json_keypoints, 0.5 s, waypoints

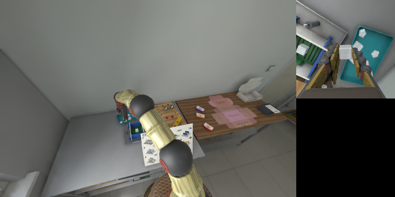R 676 353 997, 0 0 -100, 75 66 1, 27. Base. Camera 63 189 1833, 71 -8 -70, -10 -99 0
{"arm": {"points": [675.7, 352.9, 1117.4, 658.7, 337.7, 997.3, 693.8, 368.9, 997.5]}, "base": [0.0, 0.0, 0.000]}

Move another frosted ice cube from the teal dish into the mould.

{"arm": {"points": [563.5, 272.8, 1106.4, 542.3, 270.1, 986.5, 583.3, 275.4, 986.2]}, "base": [-0.1, 0.0, 0.000]}
